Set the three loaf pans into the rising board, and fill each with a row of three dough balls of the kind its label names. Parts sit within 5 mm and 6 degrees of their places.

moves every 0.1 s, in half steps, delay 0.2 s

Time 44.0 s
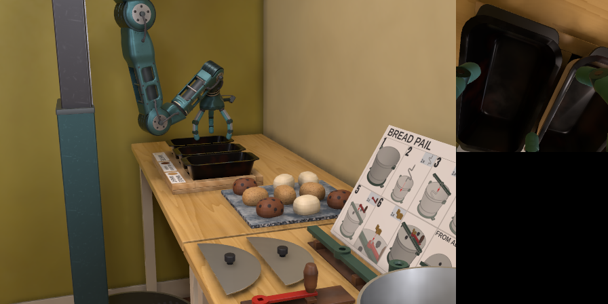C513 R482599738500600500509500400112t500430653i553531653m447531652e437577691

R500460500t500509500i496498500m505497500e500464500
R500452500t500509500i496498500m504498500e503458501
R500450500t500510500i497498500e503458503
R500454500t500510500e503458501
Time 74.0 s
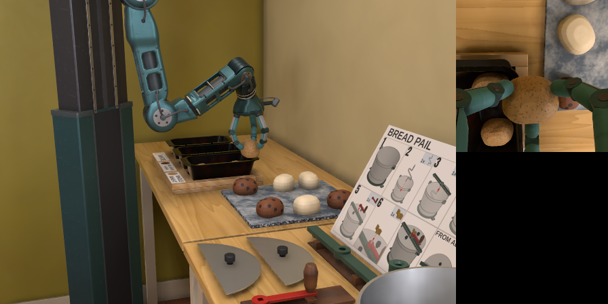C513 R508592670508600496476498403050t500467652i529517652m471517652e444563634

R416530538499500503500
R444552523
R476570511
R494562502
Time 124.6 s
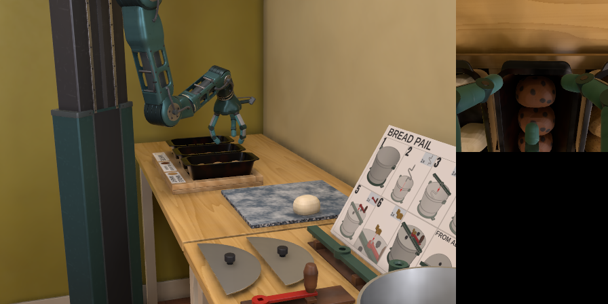C513 R501598712507599509474511404078t500453652i541524653m460523652e449562642

R544500400498510505500
R545500402498510505500
R545500402495510504500
R546500400495510504500
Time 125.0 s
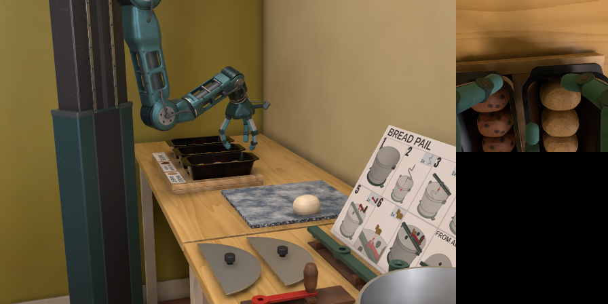C513 R510598690504600508467509406078t500453652i541524653m460523652e448562636

R546500400498510505500
R544502400498512505500
R544500400495510504500
R545500402495510504500
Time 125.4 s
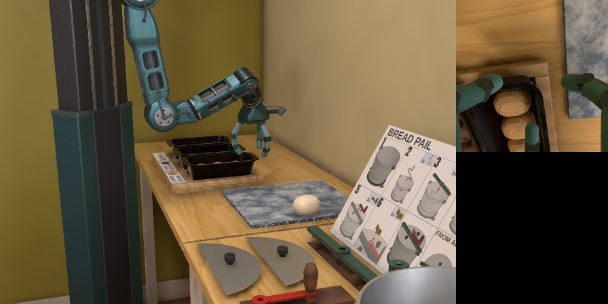C513 R520598668500600507460506409078t500453652i541524653m460523652e452562634

R545500402496510506500
R546500400496510506500
R546500400497510503500
R544500400497510503500
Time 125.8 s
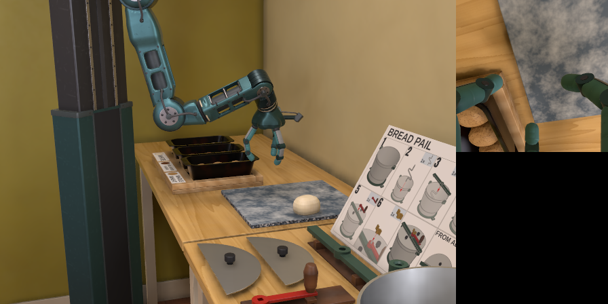C513 R529598646497600505453503412078t500453652i541524653m460523652e461560630

R544500400495510504500
R545500402495510504500
R545500402497510503500
R545506402497508503500
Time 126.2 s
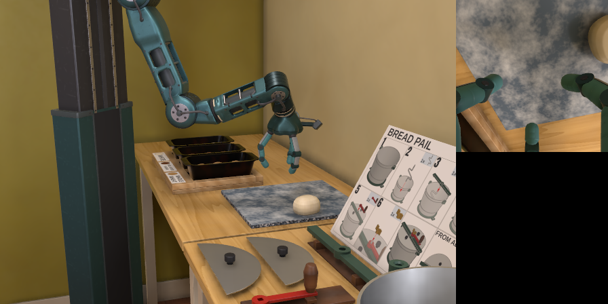C513 R539598624494600503446499416078t500453652i541524653m460523652e472556622

R542512405497504503500
R531522429498502501500
R520528456
R508520480
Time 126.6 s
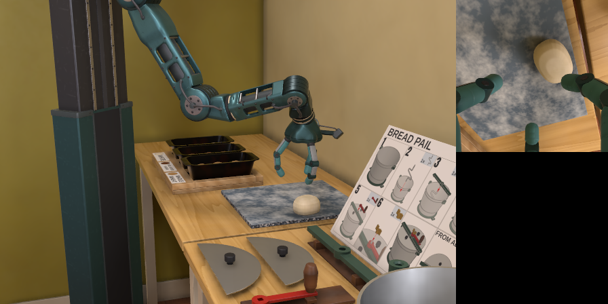C513 R548601602491600503442497419078t500453652i541524653m460523652e483549613

hold
hold
hold
R501522502500496500500
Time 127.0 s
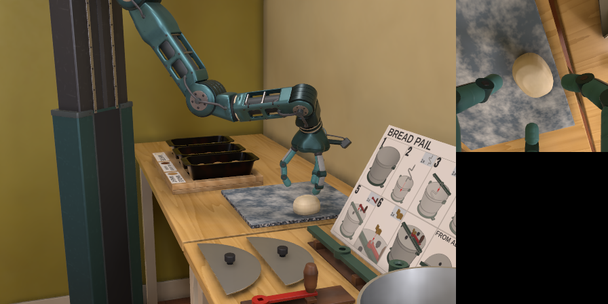C513 R549604600492600502442497419078t500453652i541524653m460523652e484548611

R503540501500492500500
R503544501
R503540501500496500500t500502500i498499500m501499500
R501532502t500503500i496498500m504498500
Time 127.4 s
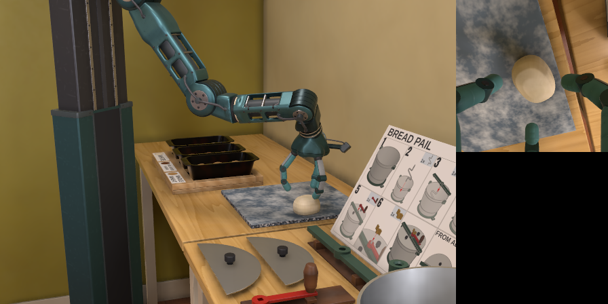C513 R550610600491600502445497417078t500453652i541524653m460523652e485547611

R500524500t500502500i499499500m501499500
hold
hold
R500500500
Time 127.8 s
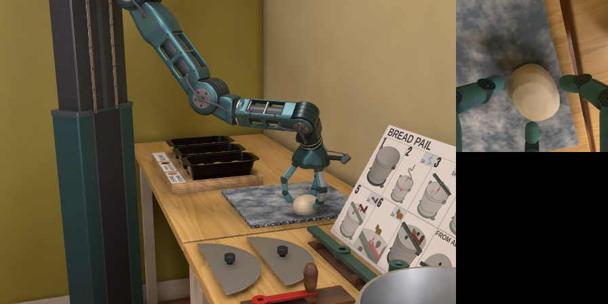C513 R550616600491600502446497416073t500455652i539522653m462522653e486546611

Rt500503500i497498500m503499500
Rt500508500i492496500m507496500
Rt500512500i489494500m510494500
Rt500502500i497498500m503499500
Rt500503499i496497499m505497499
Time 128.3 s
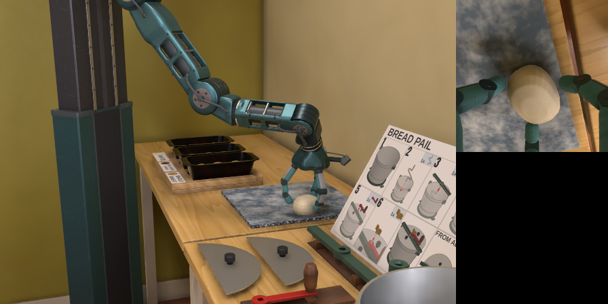C513 R550616600491600502446497416064t500460653i535520653m465520653e486546611

Rt500504499i495497499m505497499
hold
R500490500
R500478500i496498499
R500464500
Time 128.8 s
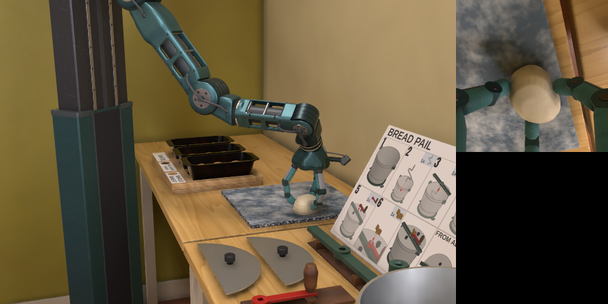C513 R550615600491600502446497416055t500464652i531518653m469518652e486546611

R500452500m504498499
R500444500
R500448500t500503500i496498499
R500468500
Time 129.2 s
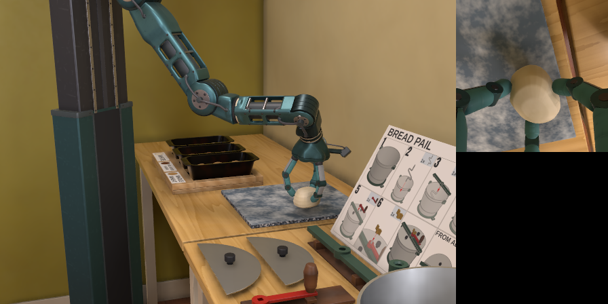C513 R550607600492600502446497416054t500465652i531518653m470517652e485547611

hold
Rt500503499i496497499m504498499
hold
R499496503t500503499
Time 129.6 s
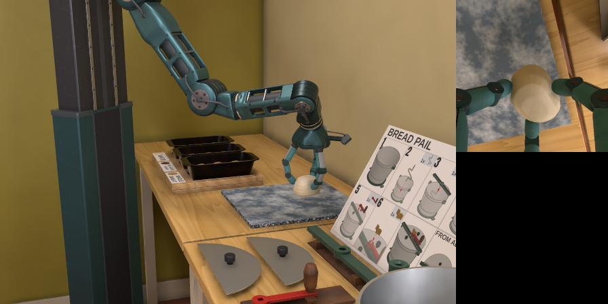C513 R550602600491600502446497416053t500465653i530518653m470517652e485547611

R495476510
R487456522500498500500
R471452549500492500500
R456464576500486500500
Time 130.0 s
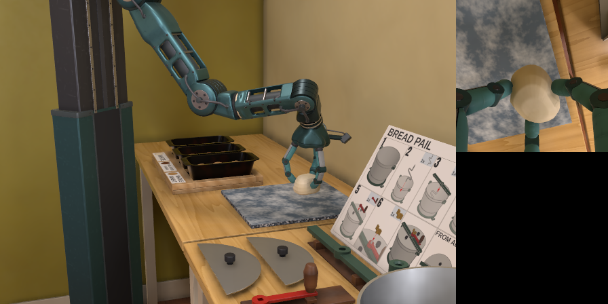C513 R549598602492600502446497416052t500466652i530517653m471517652e484548612

R448478590500480500500
R447490592500476500500
R447498592500474500500i496498499
R447500592502472499500
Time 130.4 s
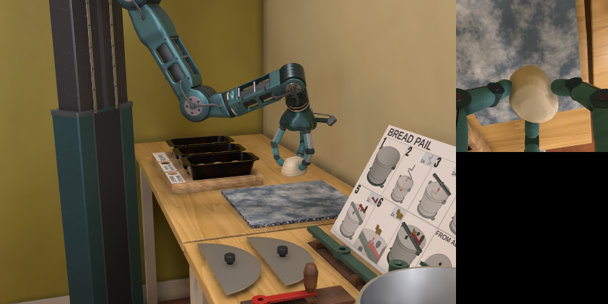C513 R540592618492600500456497410051t500466652i530517653m471517652e475554621

R449500592502470499500
R449500592502470499500
R448500594500472500500
R447500592500472500500
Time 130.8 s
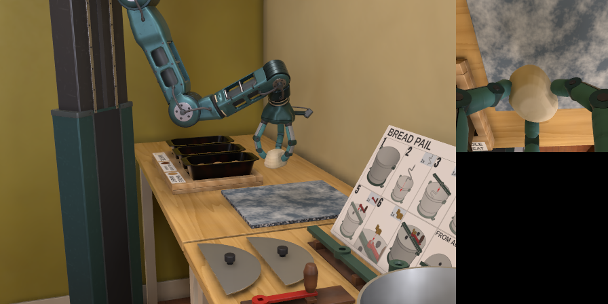C513 R529592638493600499477497403051t500466652i529517653m471517652e466558629

R447500592501472502500
R447500592503472501500
R447498592502470499500
R447498592500470500500
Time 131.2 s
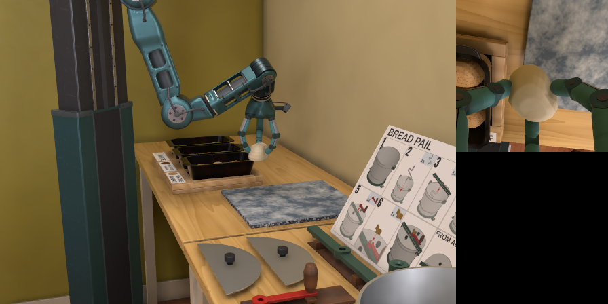C513 R517592658494600497498496400051t500466652i529517653m471517652e460560635

R449498592501472502500
R449500592503472501500
R449500592503472501500
R448500594501472502500
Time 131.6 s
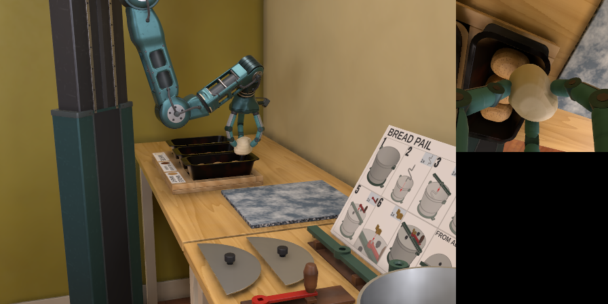C513 R506592679495600495520496402050t500466652i529517653m471517652e457561640

R448498594500472500500
R447498592500470500500
R447498592501470502500
R449500592501472502500
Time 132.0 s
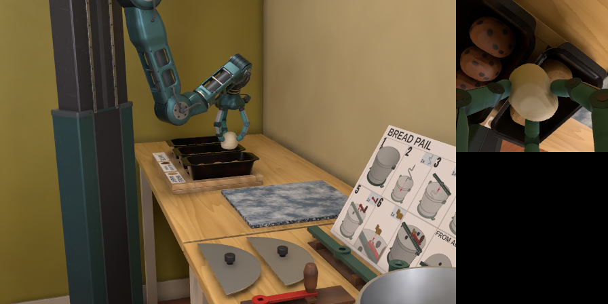C513 R495592699496600494540496409050t500467652i529517652m471516652e458559649

R449500592503472501500
R449498592501472502500
R447498592501474502500
R447500592501476502500
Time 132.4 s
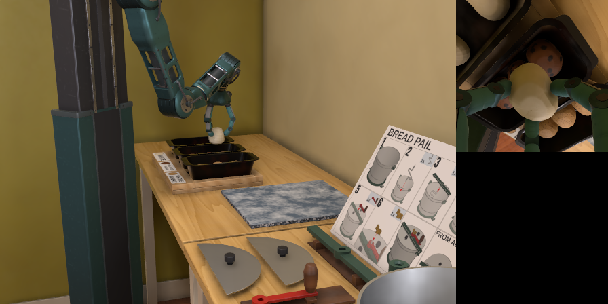C513 R483592719497600492560496420050t500467652i529517652m472516652e459555661

R450512589501482502500
R454526581503488501500
R468552552
R487570522
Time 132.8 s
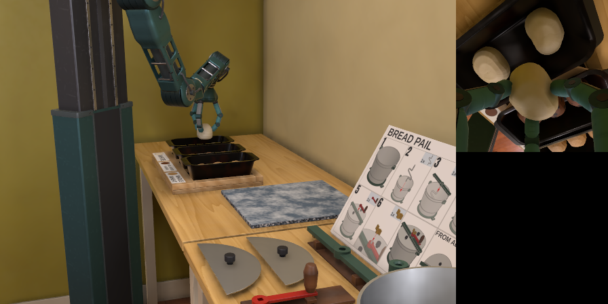C513 R472594739497600491572496430050t500467652i529517652m472516652e459549675

R500564504t500503500
R502546499
R501530497m503498499
R501524497500500500500i496498499
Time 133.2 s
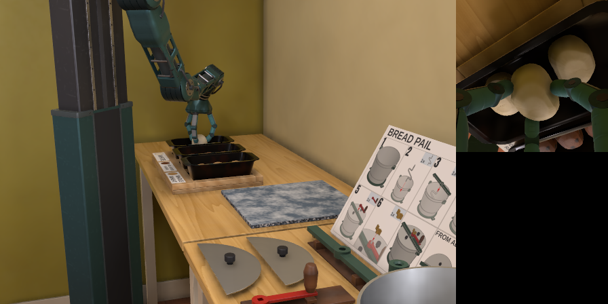C513 R469607744497600492573496431049t500467652i529517652m472516652e458548676

R502514499t500501499i498499499m501499499
Rt500498500i501501500m498501500
Rt500496500i504502500m496502501
Rt500496500
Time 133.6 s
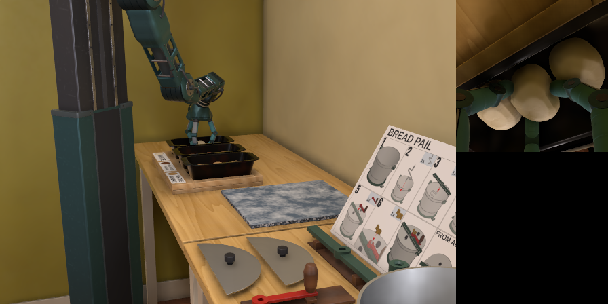C513 R469611744497600492573497431049t500467652i528516652m472516652e458548676

Ri504502500
Rt500499500i504502501
hold
Ri503502501
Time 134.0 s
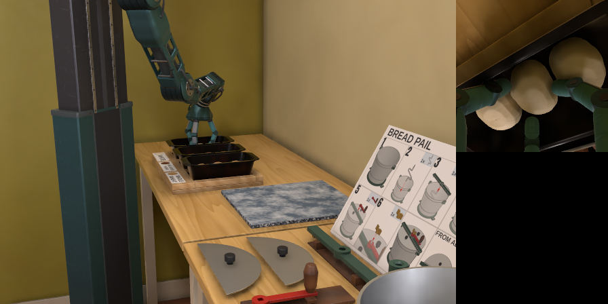C513 R469611744497600492573497431056t500463652i531518652m469518653e458548676

hold
hold
R500482500t500499500i504502501m498501500
R500460500t500498500i505503501m497502500
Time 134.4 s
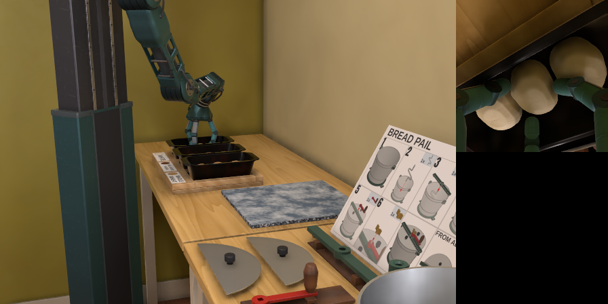C513 R469611744497600492573497431057t500463652i532518652m469518653e458548676

R500440500t500492500i508505500m492504500
R504426494500502500500t500498500i501500499m498501500
R518422478500506500500t500494500i503502499m495503500
R533430458499510498500t500491500i506504500m492505500
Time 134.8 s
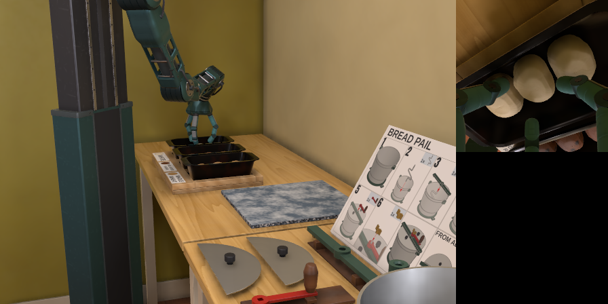C513 R469601744497600492572497431068t500458652i538522653m464521653e458548676

R547452438501514497500t500485500i512507500m487508500
R556478421501516497500t500487500i511506500m489507500
R558494414502516499500
R555498413502516499500
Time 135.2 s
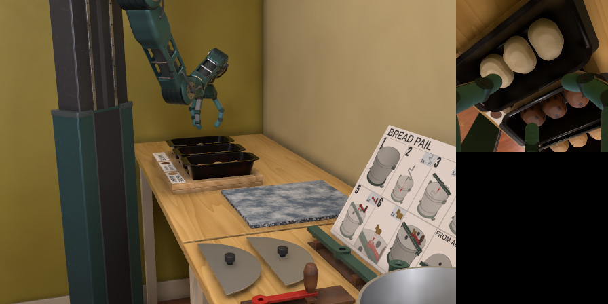C513 R477588734498600494566497425089t500447653i546526653m454526653e460552668

R552500410499516498500
R549500409499518498500
R547500410501518497500
R544502407503516497500
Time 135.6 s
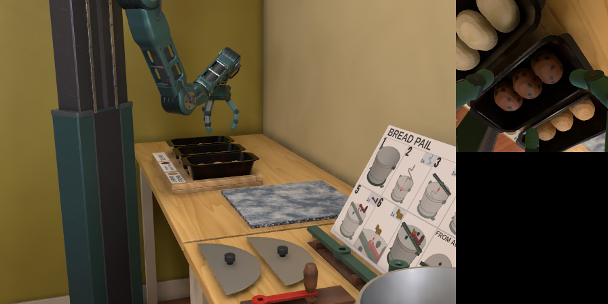C513 R489588714498600495556497417099t500442653i550529653m450529653e461557655

R539502404506516493500
R536500403509516490500
R532500403510516488500
R527500400510516486500
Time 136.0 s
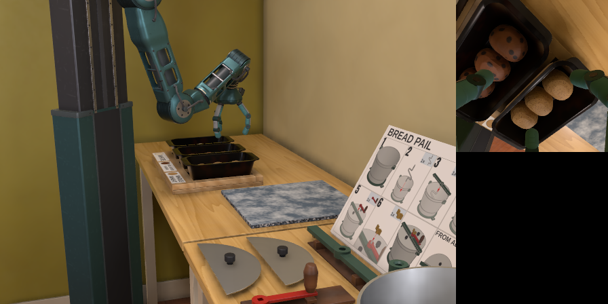C513 R498588694501600500545500411100t500442653i550529653m450529653e456560643

R522500400508518482500
R520500399508518480500
R516502400507516478500
R510502402506512476500
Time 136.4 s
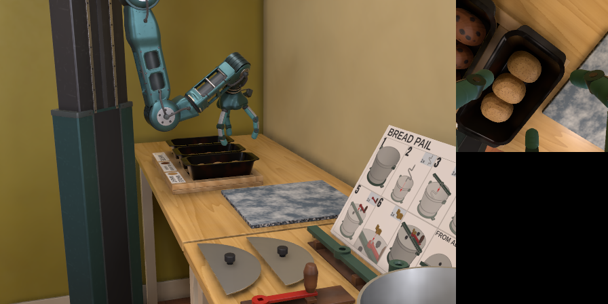C513 R504588672513599508533503406100t500442653i550529653m450529653e446563633

R505502415502508478500
R503502433497504480500
R502500465498502488500
hold
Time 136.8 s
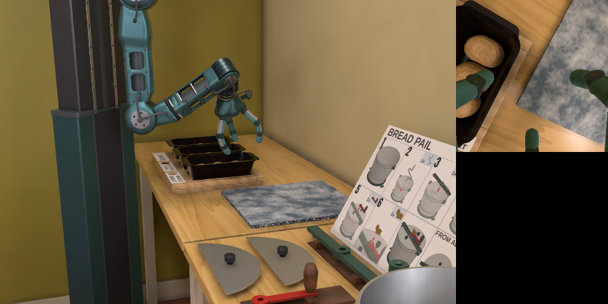C513 R506588652530595510526502404100t500442653i550529653m450529653e434563632

hold
hold
hold
hold
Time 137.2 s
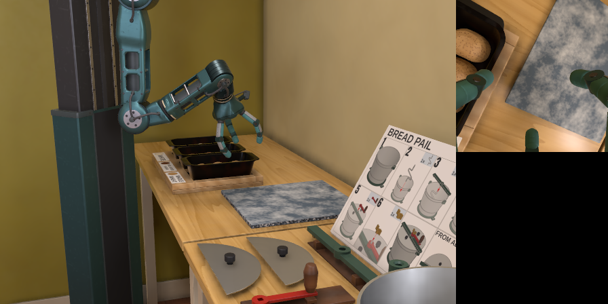C513 R507588650533594509526500403100t500442653i550529653m450529653e433563632

hold
hold
hold
hold
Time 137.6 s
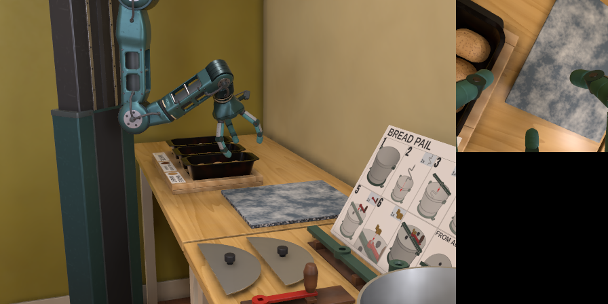C513 R507588650533594509526500403100t500442653i550529653m450529653e433563632

hold
hold
hold
hold
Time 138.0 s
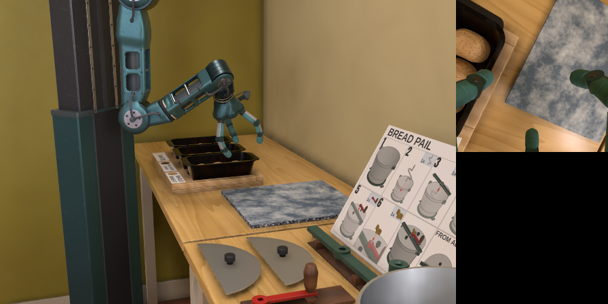C513 R507588650533594509526500403100t500442653i550529653m450529653e433563632

hold
hold
hold
hold
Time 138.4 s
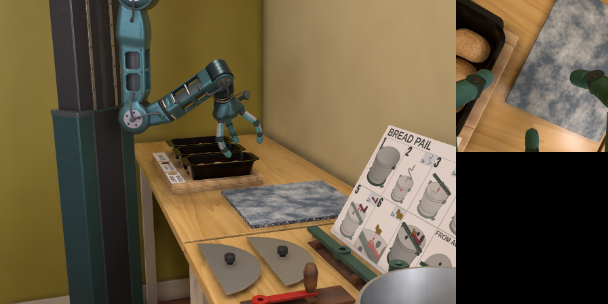C513 R507588650533594509526500403100t500442653i550529653m450529653e433563632

done
